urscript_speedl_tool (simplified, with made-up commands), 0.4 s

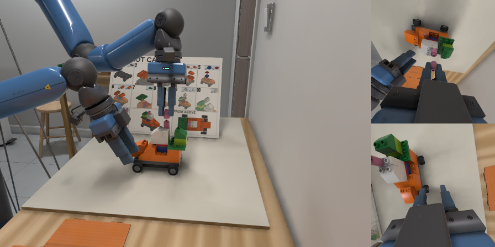R -137 313 596, 42 90 7, -10 12 -99, 38. L -47 218 650, -3 96 -29, 99 0 -10, 15. Base. Camera 396, 1 36 93, 100 -1 0

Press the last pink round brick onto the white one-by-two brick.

right: speedl(in_tool([0.000, 0.000, 0.000, 0.00, 0.00, 0.00]), a=5)
right: rq_move(153)
left: speedl(in_tool([-0.001, -0.006, 0.011, 0.01, 0.00, 0.04]), a=5)
left: rq_move(255)
set_base([0.000, 0.000, 0.000])
